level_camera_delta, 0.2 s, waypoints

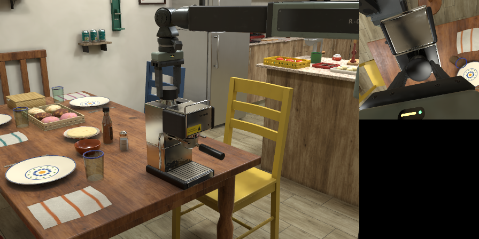R -43 305 1279, 0 100 0, -76 0 -66, 67. Camera 613, 0 31 95, 100 1 0

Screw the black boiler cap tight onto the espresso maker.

R500506500500500500490
